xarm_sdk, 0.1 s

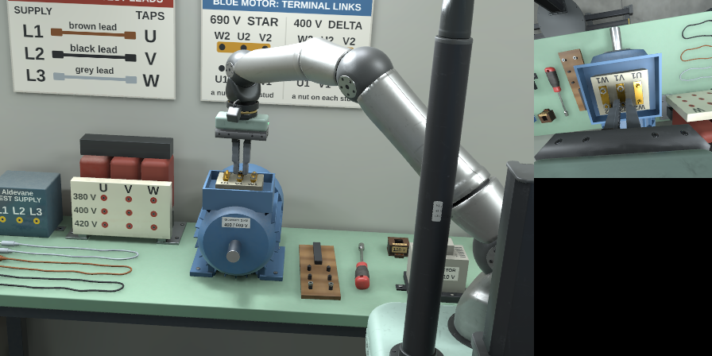R 441 489 242, 0 0 -100, 4 100 0, 9. Camera -1182 352 800, 94 5 -34, 6 -100 4
arm.set_servo_cartesian([441.2, 488.7, 241.8, 179.8, -0.1, 177.5])
arm.set_gripper_position(71)

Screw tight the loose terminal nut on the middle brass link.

arm.set_servo_cartesian([441.2, 488.7, 242.8, 179.8, -0.1, 148.5])
arm.set_gripper_position(1)
